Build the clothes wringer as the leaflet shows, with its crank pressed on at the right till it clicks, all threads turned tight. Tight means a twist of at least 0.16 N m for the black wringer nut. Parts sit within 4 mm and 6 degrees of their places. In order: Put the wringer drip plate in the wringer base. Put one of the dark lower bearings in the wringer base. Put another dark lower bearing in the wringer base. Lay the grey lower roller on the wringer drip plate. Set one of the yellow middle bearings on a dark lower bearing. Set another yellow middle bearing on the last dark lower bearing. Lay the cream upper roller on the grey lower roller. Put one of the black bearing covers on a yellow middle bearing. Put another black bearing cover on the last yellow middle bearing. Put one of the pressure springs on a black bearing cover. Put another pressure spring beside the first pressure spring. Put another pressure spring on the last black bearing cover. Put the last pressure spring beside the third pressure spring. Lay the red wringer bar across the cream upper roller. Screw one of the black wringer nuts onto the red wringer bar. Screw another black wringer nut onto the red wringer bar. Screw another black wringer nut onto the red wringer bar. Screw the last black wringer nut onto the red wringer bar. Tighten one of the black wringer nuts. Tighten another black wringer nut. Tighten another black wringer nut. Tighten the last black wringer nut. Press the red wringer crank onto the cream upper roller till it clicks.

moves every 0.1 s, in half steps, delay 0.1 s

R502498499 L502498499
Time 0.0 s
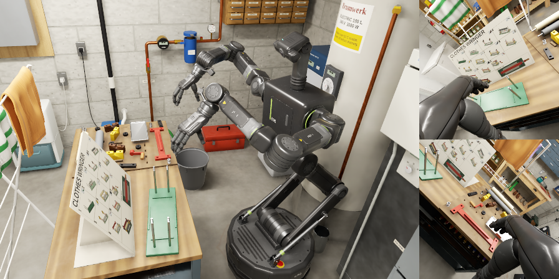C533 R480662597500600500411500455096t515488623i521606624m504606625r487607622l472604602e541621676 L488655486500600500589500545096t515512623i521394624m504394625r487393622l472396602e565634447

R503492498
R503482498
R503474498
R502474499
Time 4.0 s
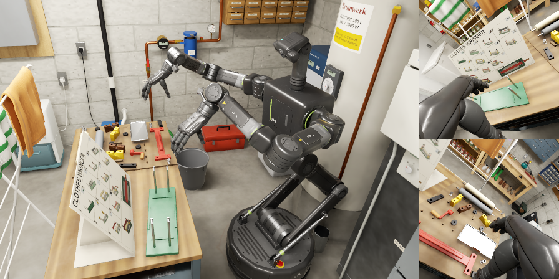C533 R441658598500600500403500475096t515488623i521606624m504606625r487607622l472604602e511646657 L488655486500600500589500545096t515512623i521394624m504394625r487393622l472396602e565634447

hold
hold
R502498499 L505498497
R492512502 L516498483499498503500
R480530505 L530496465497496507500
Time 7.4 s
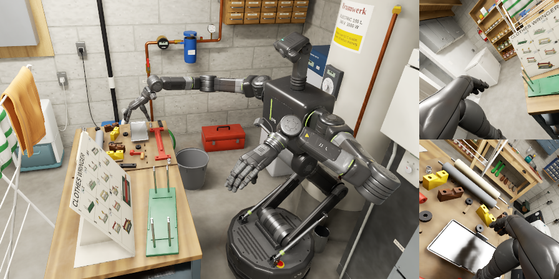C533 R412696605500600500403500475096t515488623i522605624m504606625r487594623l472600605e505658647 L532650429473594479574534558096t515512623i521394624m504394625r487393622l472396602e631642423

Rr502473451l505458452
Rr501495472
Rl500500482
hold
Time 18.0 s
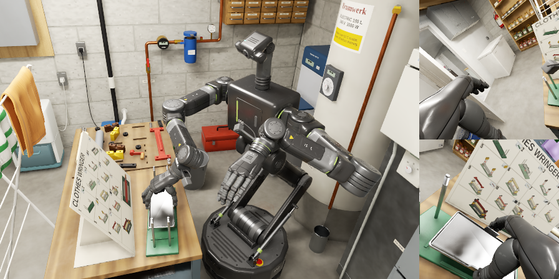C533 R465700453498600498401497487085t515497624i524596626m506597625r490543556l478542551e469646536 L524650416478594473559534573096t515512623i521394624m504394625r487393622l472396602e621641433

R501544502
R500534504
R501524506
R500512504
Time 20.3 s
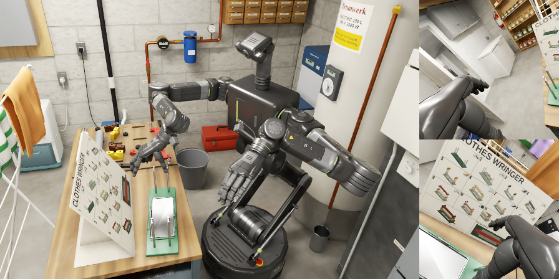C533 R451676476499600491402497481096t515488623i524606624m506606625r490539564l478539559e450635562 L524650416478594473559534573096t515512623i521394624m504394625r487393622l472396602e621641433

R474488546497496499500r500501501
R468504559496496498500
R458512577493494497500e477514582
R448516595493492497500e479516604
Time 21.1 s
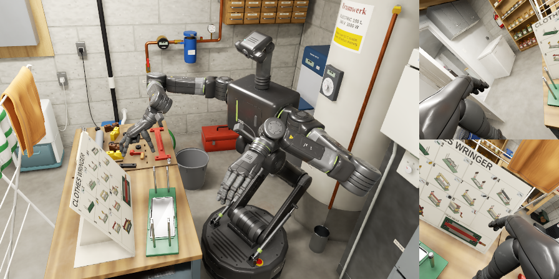C533 R434676506502599483404498473096t515488623i524606624m506606625r490540566l478540559e443639601 L524650416478594473559534573096t515512623i521394624m504394625r487393622l472396602e622641433

R442518605493492497500
R441518604492492495500
R441518604492490495500
R441518606491492496500
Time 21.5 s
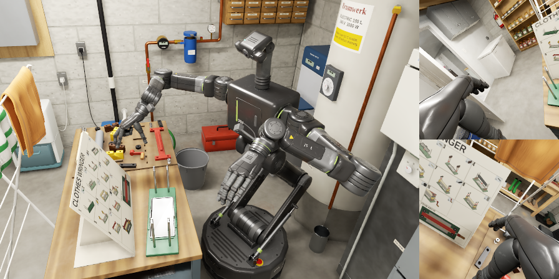C533 R422680526506597478406498467096t515488623i524606624m506606625r490540566l478540559e448643626 L524650416478594473559534573096t515512623i521394624m504394625r487393622l472396602e622641433

R442520605492492498500
R441518604493492497500
R441518604493492497500
R440518605492492495500
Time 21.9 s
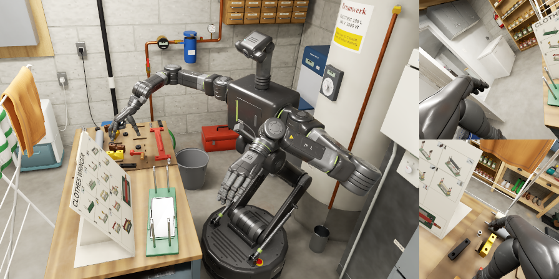C533 R410684547510596474408499461096t515488623i524606624m506606625r490540566l478540559e458644645 L524650416478594473559534573096t515512623i521394624m504394625r487393622l472396602e622641433

R443520603492490495500
R441520604493490497500
R441520604493492497500
R441518604493492497500
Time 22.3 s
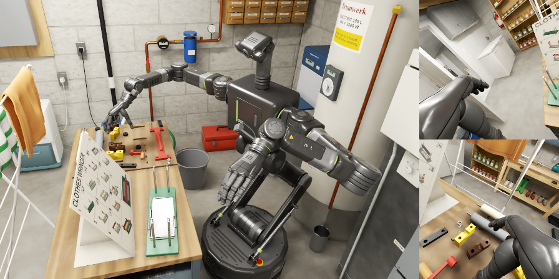C533 R398688568514594469410499456096t515488623i524606624m506606625r490540566l478540559e466644654 L524650416478594473559534573096t515512623i521394624m504394625r487393622l472396602e622641433

R443518603492490495500
R442518605492490495500
R443520603493490497500
R444520600493492497500
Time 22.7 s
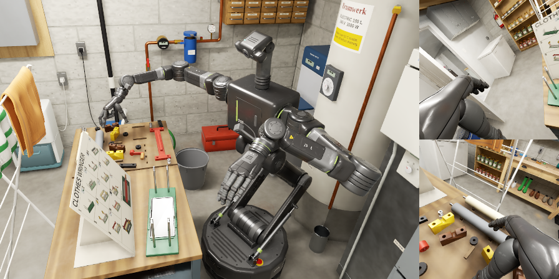C533 R384692592520592465414500450096t515488623i524606624m506606625r490540566l478540559e465644654 L524650416478594473559534573096t515512623i521394624m504394625r487393622l472396602e622641433

R449518592495492496500e457514453
R457514575496494498500e457510449
R467508558497496499500
R483508534
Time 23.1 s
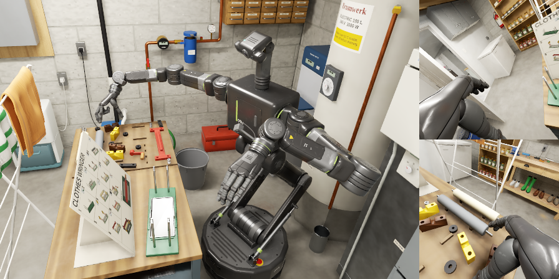C533 R375695608524590463416500445096t515488623i524606624m506606625r490540566l478540559e458647645 L524650416478594473559534573096t515512623i521394624m504394625r487393622l472396602e622642433

R493504516
R499500505500500500500
hold
hold
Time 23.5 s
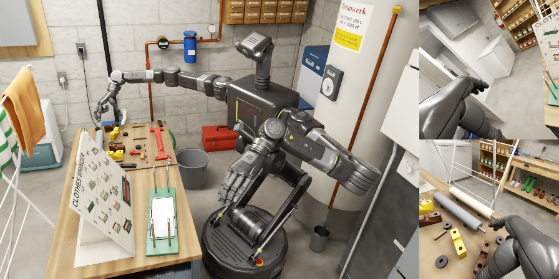C533 R373695611525589463417500445096t515488623i524606624m506606625r490540566l478540559e457647643 L524650416478594473559534573096t515512623i521394624m504394625r487393622l472396602e622641433

Ri499500500m500499500
Ri497500500m499483499
Ri494500499m498456487
Ri493500499m499443463
Ri494500499m501459455
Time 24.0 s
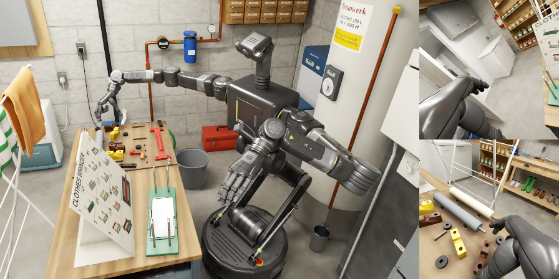C533 R373695611525589463417500445093t515488623i521605624m505586623r490540566l478540559e457647643 L524650416478594473559534573096t515512623i521394624m504394625r487393622l472396602e622641433

Rm501481467
hold
Rm501498493
hold
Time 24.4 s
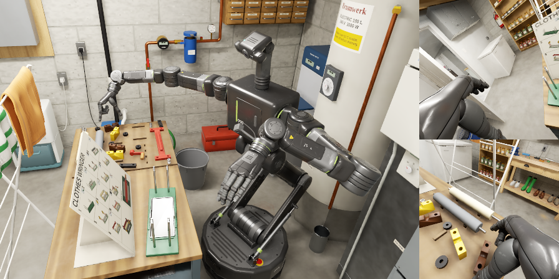C533 R373695611525589463417500445070t515487623i515601625m506544579r490540566l478540559e457647643 L524650416478594473559534573096t515512623i521394624m504394625r487393622l472396602e622641433

hold
hold
hold
hold
R502520503t500507501i500498500
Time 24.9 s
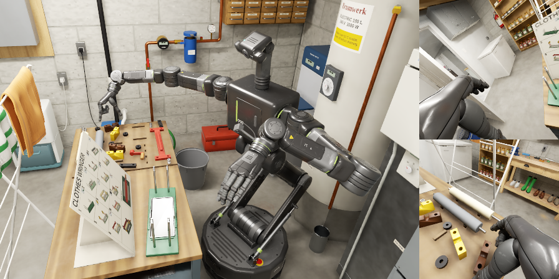C533 R373695611525589463417500445070t515488623i515601625m507544575r490540566l478540559e457647643 L524650416478594473559534573096t515512623i521394624m504394625r487393622l472396602e622641433

R502538503t500508502m500500499
R502548503500502500500t500512503i500494502m500500497r500500498l501500499
R501546502t500505501i500501499m499500500r500500501l501500500
R502540503t500504500m500500501r500500501
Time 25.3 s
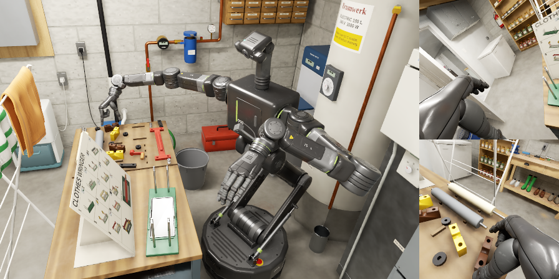C533 R373702611524589463416500446057t515497625i515595627m507544573r490540565l479540559e457649643 L524650416478594473559534573096t515512623i521394624m504394625r487393622l472396602e622641433

R501532502t500500499i500501499r500500501
R499518503t500501499i500498499
R499510503t500503500i500496500
Rt500504500i500496500
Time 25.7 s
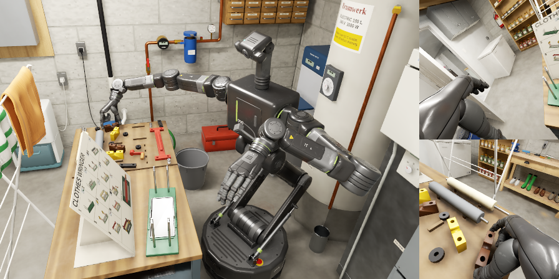C533 R374708611524590462416500446055t515499625i515594626m507544575r490540566l479540559e457652642 L524650416478594473559534573096t515512623i521394624m504394625r487393622l472396602e622641433

Rt500504500i500495500
Rt500504500
Rt500499500i499500500
Rt500506501i500495501m500500499r500500499l500500499
Rt500512501i500489501m500500497r500500497l500500497
Rt501515500i501486500
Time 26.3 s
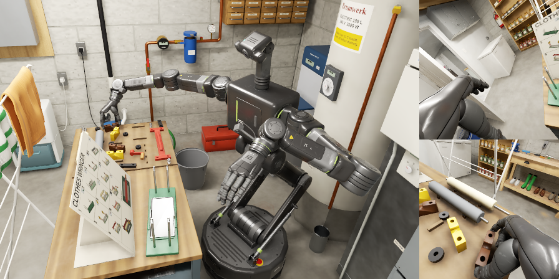C533 R374708611524590463416500446049t515503625i515591626m507544574r490540566l479540559e456652642 L524650416478594473559534573096t515512623i521394624m504394625r487393622l472396602e622641433

Rm500500497r500500497
Rm500500497r500500497l501500498
R501502502t500513500m500500497l501501498
Rm500500497r500500497l501501498
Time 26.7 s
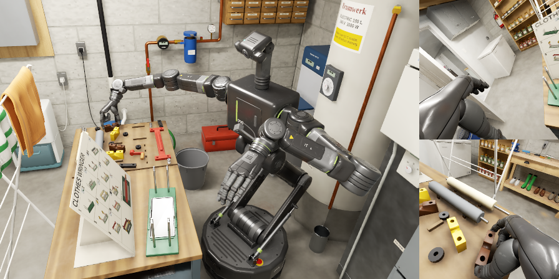C533 R374708611524590463416500446048t515504625i515590626m507544570r490540561l479540555e457652642 L524650416478594473559534573096t515512623i521394624m504394625r487393622l472396602e622641433

R499502503m500500497r500500497l500500498
hold
Rm500500497r500501497l500500498
hold
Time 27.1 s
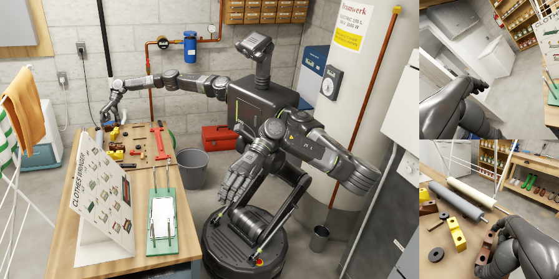C533 R374708611524590463416500446048t515504625i515590626m507544566r490540558l479540553e456652641 L524650416478594473559534573096t515512623i521394624m504394625r487393622l472396602e622641433

R501490502m500500497l500501498
R503466501
R508444490m500501498r499501499l500501499
R519432477
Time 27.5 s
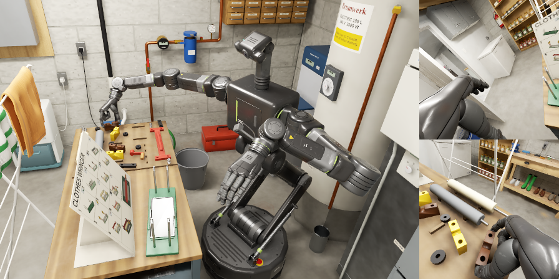C533 R374704610524590463416500446048t515504625i515590626m507544564r490541557l479541551e457651643 L524650416478594473559534573096t515512623i521394624m504394625r487393622l472396602e622642433

R524440467
R523458469r500502499
R526472466
R533478454499502498500
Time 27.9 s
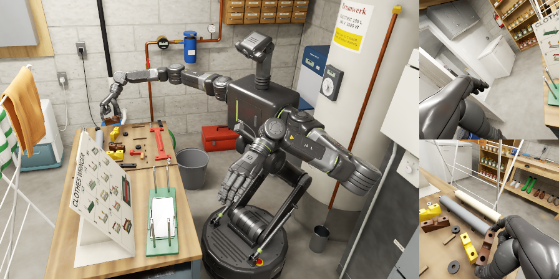C533 R379693603524590463416500446048t515504625i515590626m507545563r490542556l478542551e462646649 L524650416478594473559534573096t515512623i521394624m504394625r487393622l472396602e622641433

R545478435
R556478419498502501500
R562478410498502501500
R564480409
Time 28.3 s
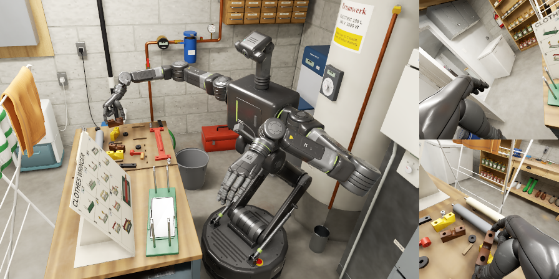C533 R388688589523590462415500447048t515504625i515590626m507545563r490543556l478542551e467644655 L524650416478594473559534573096t515512623i521394624m504394625r487393622l472396602e622641433

R562482410499502498500
R564480409
R564480409500504500500
R564480409
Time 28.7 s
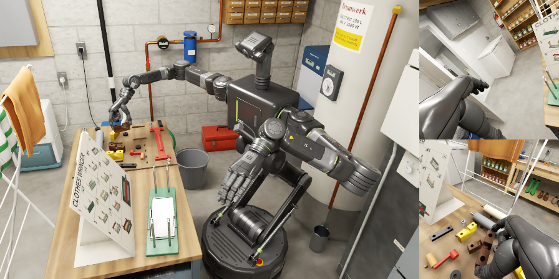C533 R401684570523590462414500448048t515504625i515590626m507545563r490543556l478542551e468643656 L524650416478594473559534573096t515512623i521394624m504394625r487393622l472396602e622641433

R565478407
R564480409499502498500e464504464
R562480410e460500457
R562478410497502499500e456498447
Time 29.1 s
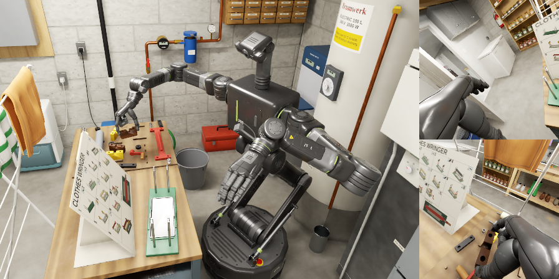C533 R415680550522590462414500450048t515504625i515590626m507545563r490543556l478542551e464644652 L524650416478594473559534573096t515512623i521394624m504394625r487393622l472396602e622641433

R564480409499504498500e452500440
R564480409
R564480409500502500500
R564476409498502501500
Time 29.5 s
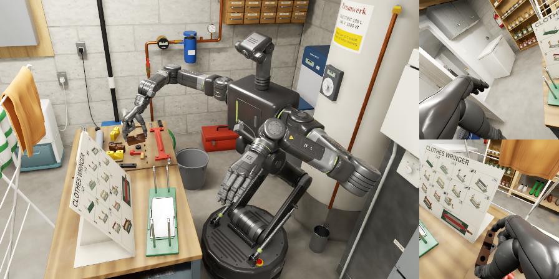C533 R428676530522590461413500451048t515504625i515590626m507545563r490543556l478542551e456643642 L524650416478594473559534573096t515512623i521394624m504394625r487393622l472396602e621642433

R564478409
R562480410499504498500
R566480408e461484386
R564480409500502500500
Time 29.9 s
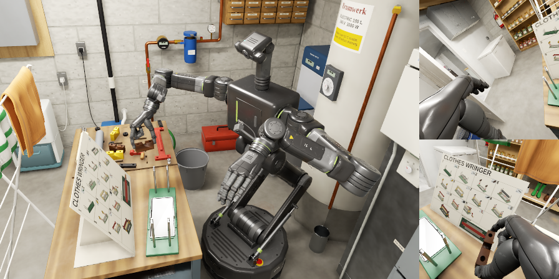C533 R441671511521589460412500453048t515504625i515590626m507545563r490543556l478542551e447643625 L524650416478594473559534573096t515512623i521394624m504394625r487393622l472396602e621642433

R564480409500502500500
R564484409
R564488409498502501500
R564492409498504501500e505484370
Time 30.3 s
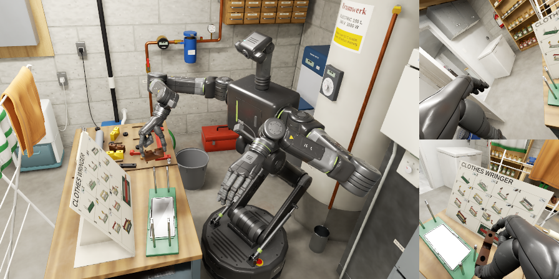C533 R455668491521589460411500454048t515504625i515590626m507545563r490543556l478542551e443640602 L524650416478594473559534573096t515512623i521394624m504394625r487393622l472396602e621642433

R566496408e516482369
R566496408e525486372
R566500408500502500500e535492373
R566500408e545494374
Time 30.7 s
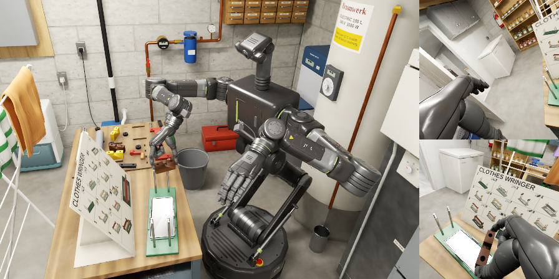C533 R470667469520590460410500456048t515504625i515590626m507545563r490543556l478542551e447636571 L524650416478594473559534573096t515512623i521394624m504394625r487393622l472396602e621641433

R564502409498504501500e550496385
R562502413e557496390
R553500426e556496407
R541500444
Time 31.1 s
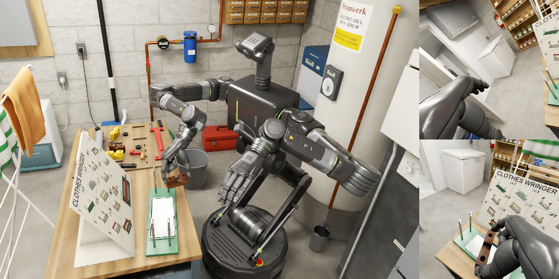C533 R481668452519590460409500458048t515504625i515590626m507545563r490543556l478542551e454635555 L524650416478594473559534573096t515512623i521394624m504394625r487393622l472396602e621641433

R525500468
R510498489499502498500
hold
hold
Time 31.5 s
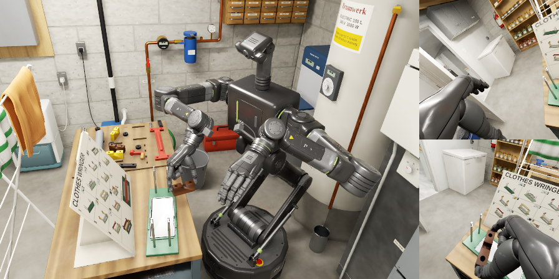C533 R486668446519589459409500458048t515504625i515590626m507545563r490543556l478542551e460635547 L524650416478594473559534573096t515512623i521394624m504394625r487393622l472396602e621642433

hold
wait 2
R500496504
hold
hold
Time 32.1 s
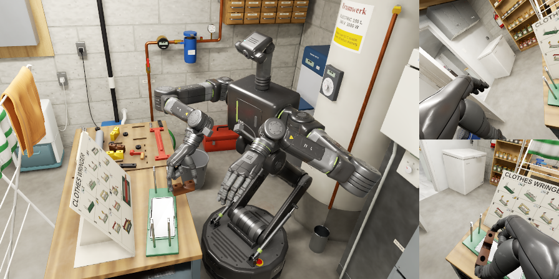C533 R486668446519589459409500458048t515504625i515590626m507545563r490543556l478542551e460635547 L524650416478594473559534573096t515512623i521394624m504394625r487393622l472396602e621642433

hold
hold
B502506494
B505517485
B509529474
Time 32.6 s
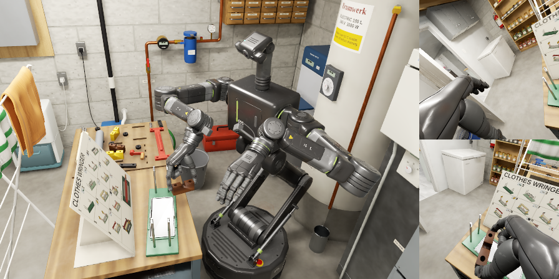C533 R485667446518589459409500460048t515504625i515590626m507545563r490543556l478542551e460635546 L523649416478594473560535572096t515512623i521394624m504394625r487393622l472396602e621642432

B513539466
B516546459
B518551455
B518553453
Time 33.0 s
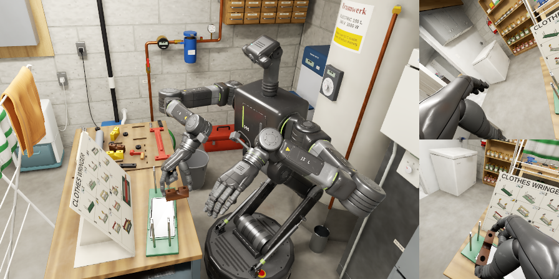C533 R480668437514589457405500469048t515504625i515590626m507545563r490543556l478542551e465635541 L515650403475594476567534566096t515512623i521394624m504394625r487393622l472396602e615642412

B518552454
B516547457
B514540464
B511532472
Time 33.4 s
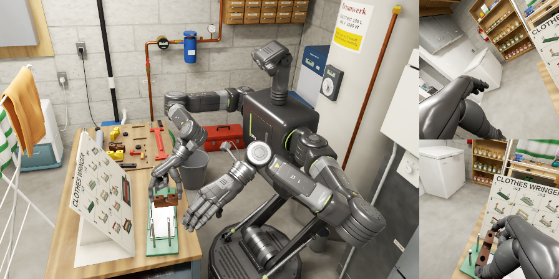C533 R472668429508589456402500482048t515504625i515590626m507545563r490543556l478542551e472635532 L502650390472594480575534556096t515512623i521394624m504394625r487393622l472396602e601642385

B507520482
B503508492
hold
hold
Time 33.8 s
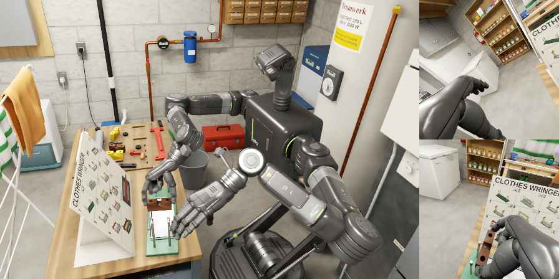C533 R468668426506589456401500487048t515504625i515590626m507545563r490543556l478542551e473635529 L497650387472594481578534552096t515512623i521394624m504394625r487393622l472396602e594642374

hold
hold
hold
hold
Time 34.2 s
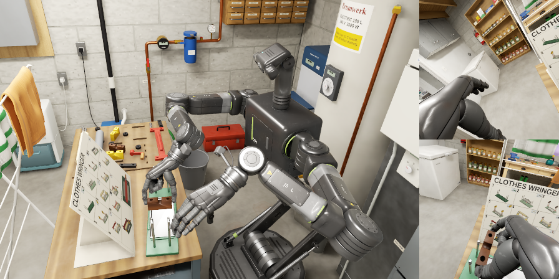C533 R469668426506589456401500487048t515504625i515590626m507545563r490543556l478542551e474635529 L497650387471594481578534553096t515512623i521394624m504394625r487393622l472396602e595642374

hold
hold
hold
hold
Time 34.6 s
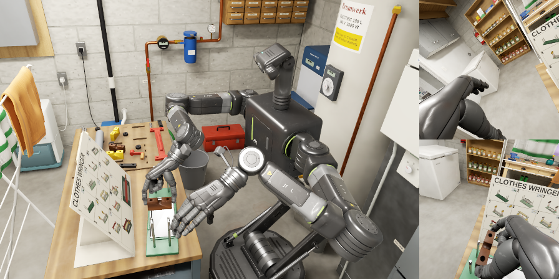C533 R469668426506589455401500487048t515504625i515590626m507545563r490543556l478542551e474635529 L497650387471594481578534553096t515512623i521394624m504394625r487393622l472396602e595642374

hold
hold
hold
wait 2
R502500485
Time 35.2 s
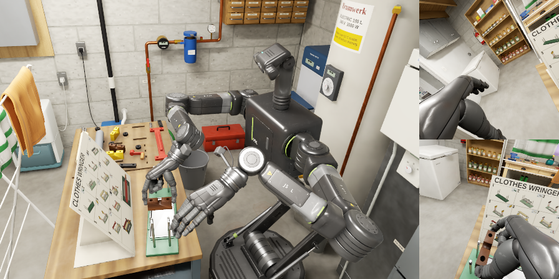C533 R469668426506589455401500487048t515504625i515590626m507545563r490543556l478542551e474635529 L497650387471594481578534553096t515512623i521394624m504394625r487393622l472396602e595642374

R505504469
R506512468
R504514479
R499514491498502501500
